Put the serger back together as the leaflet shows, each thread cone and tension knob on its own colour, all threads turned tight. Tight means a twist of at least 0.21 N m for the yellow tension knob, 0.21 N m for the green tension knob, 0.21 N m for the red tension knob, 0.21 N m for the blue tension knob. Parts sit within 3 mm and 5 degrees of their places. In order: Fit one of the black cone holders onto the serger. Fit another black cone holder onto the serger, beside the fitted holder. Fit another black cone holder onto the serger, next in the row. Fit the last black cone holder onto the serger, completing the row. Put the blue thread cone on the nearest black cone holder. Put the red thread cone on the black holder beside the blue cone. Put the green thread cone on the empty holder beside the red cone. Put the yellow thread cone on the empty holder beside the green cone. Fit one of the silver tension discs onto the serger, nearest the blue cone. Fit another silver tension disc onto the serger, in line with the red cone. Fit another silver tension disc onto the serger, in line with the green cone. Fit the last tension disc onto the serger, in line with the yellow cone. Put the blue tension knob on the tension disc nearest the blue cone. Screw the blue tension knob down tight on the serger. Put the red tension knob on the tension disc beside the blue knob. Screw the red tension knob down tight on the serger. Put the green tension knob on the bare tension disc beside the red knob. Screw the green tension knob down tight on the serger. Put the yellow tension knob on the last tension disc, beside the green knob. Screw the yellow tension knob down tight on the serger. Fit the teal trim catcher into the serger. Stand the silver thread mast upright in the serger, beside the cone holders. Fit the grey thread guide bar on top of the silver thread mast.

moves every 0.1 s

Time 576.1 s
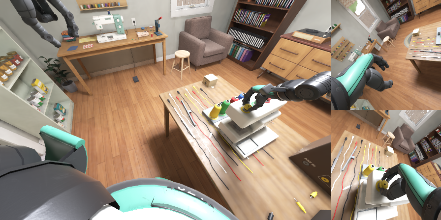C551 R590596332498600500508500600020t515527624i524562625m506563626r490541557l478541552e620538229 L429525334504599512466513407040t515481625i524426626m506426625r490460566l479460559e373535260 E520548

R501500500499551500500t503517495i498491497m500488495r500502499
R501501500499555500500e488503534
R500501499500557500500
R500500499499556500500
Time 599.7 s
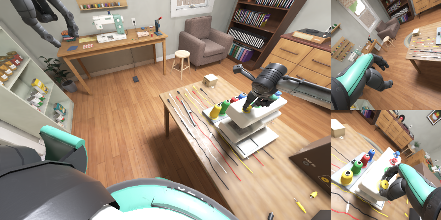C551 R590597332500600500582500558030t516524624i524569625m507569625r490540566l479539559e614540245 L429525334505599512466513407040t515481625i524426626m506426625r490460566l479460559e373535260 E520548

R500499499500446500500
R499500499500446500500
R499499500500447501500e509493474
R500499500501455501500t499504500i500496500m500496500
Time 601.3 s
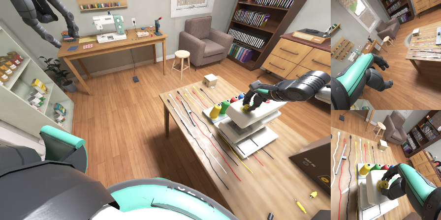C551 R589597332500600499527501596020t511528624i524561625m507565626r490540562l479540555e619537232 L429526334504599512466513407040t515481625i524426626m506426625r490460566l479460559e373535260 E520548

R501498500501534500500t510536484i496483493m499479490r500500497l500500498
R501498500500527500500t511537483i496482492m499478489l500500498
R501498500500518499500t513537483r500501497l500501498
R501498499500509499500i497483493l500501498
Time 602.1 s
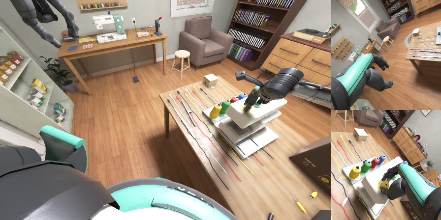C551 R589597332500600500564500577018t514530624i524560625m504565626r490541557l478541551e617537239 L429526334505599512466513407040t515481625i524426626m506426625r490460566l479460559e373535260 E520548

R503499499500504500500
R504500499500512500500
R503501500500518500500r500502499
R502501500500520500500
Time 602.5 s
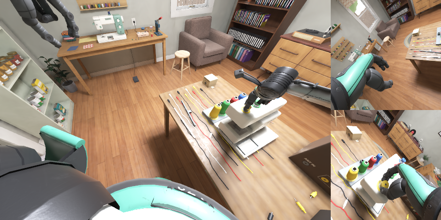C551 R589597333500600500571500570018t515529624i524560625m511565625r490542556l478542551e615538243 L429525334505599512466513407040t515481625i524426626m506426625r490460566l479460559e373535260 E520548

R503501499499515500500
R503501499499508500500t513537483i497486494m494476488
R503500498
hold
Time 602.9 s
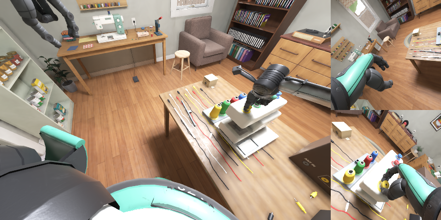C551 R590597333500600500582500557018t512529624i525558624m509565625r490543556l478542551e614539246 L429526334505599512466513407040t515481625i524426626m506426625r490460566l479460559e373535260 E520548

Rt515537482m496475487
Rt508520494i498493498m497487495
R503501498500502500500t499500500i500499500m502500500
Rt497499500i500501500m506502501
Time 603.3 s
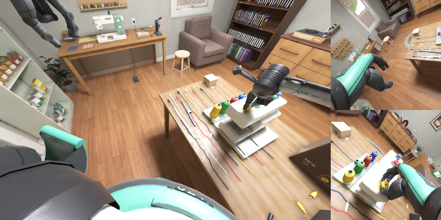C551 R590597333500600500582500557019t515528624i525559625m504565625r490543556l478542551e614539246 L429526334505599512466513407040t515481625i524426626m506426625r490460566l479460559e373535260 E520548

Rt497499500i500501500m503502500
Rt499499499i499502499m501502499
Rt499499499i500502499m501503499
Rt500498500i500507500m499504500r500498504l500499503
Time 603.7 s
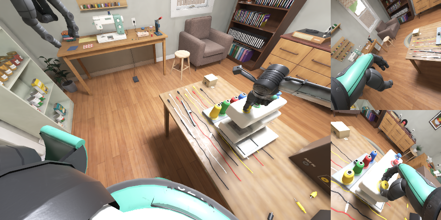C551 R590597333500600500583500556025t513524624i525562624m509568625r490543556l478542551e614539246 L429526334505599512466513407040t515481625i524426626m506426625r490460566l479460559e373535260 E520548

Rt501499500i500509501m498502500
R500500499500496501500t502500501i499507501m498500500r500498507l501498506
R500499499500488500500i499502501m498499500l500499503
R500499499500478500500t501501500l500500503
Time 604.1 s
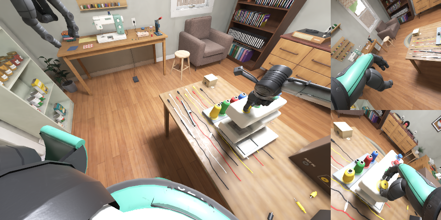C551 R590597332500600500579500562031t514524624i524570625m507570625r490541562l478540556e615539244 L429526334505599512466513407040t515481625i524426626m506426625r490460566l479460559e373535260 E520548

R499499500500469500500r500500502l500500502e511495476
R500500500500464500500r500500502
R500499499500462500500
R499500499500461501500r500500502l500500501
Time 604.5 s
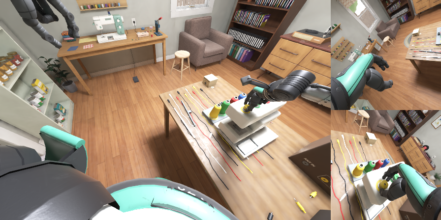C551 R590597333500600500547500588030t515524624i524569626m506569625r490541565l478540558e619537234 L429526334505599512466513407040t515481625i524426626m506426625r490460566l479460559e373535260 E520548

R499499500500460501500
R500499500500465500500t500504500i499494500m500495500l501499501e503497490
R500499500500473500500l501499501
R500499500501483501500i500494500m500495500
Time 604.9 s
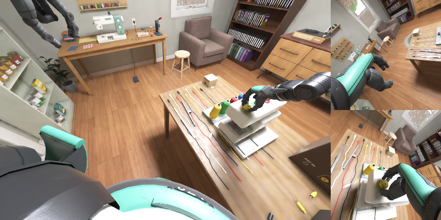C551 R590597332500600499492501600024t515526624i524565626m506566626r490541566l479539559e620536229 L429526334504599512466513407040t515481625i524426626m506426625r490460566l479460559e373535260 E520548

R500499501501492501500t501500500i500498499m500499499
R500499500t500507499i500496499m500497499r500500499l500500499
Rt500514497i499494498m500495498r500500497l500500497
Rt500518495i499492497m500493497
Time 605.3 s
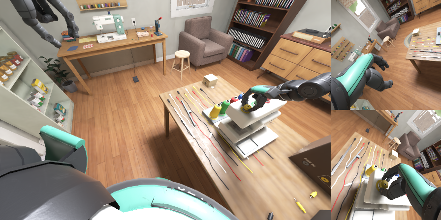C551 R590597332500600500485500599023t516526624i524563626m506565625r490540566l479539559e620537229 L429526334505599512466513407040t515481625i524426626m506426625r490460566l479460559e373535260 E520548

Rm500492497r500500497l501500497
Rt500517495i498490497m500491497r499500497l501501498
Rl501501498
R500498501r500500497l500500498
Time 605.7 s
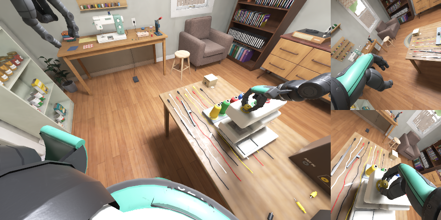C551 R590597332500600500485500599021t516528624i524563625m506564625r490540561l479540555e620537229 L429525334504599512466513407040t515481625i524426626m506426625r490460566l479460559e373535260 E520548

Rl500500498
Ri499491498r500501497l500500498
hold
R500499500500501500500t500522493i499489497m499490496r500501498l500501499
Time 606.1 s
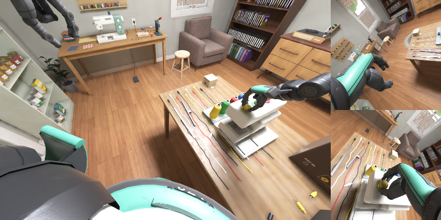C551 R590597332500600500485500599021t516527624i524562626m506564625r490541559l479540553e620537229 L429525334504599512466513407040t515481625i524426626m506426625r490460566l479460559e373535260 E520548

R500498500500508500500t502534486i497483494m499484493r500501499
R499497499500516500500t503539482i497481492m499482491r500501499l500501499
R499497499500526500500t504540482i496479492m499480491r499501499l500501499
R500497500500534500500t505540482e497497511
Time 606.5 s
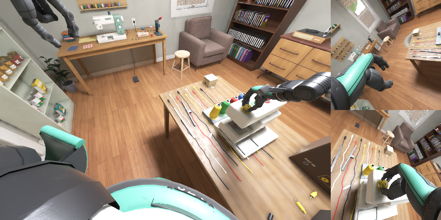C551 R589597332499600500507500600019t512529624i525561625m506564625r490542557l478541552e620537229 L429526334504599512466513407040t515481625i524426626m506426625r490460566l479460559e373535260 E520548

R501497500500538500500m499479490r500501499
R502497500501538499500t512539481i496482492r500501499
R503497500500532499500
R504497499500523500500t519539482m502477489
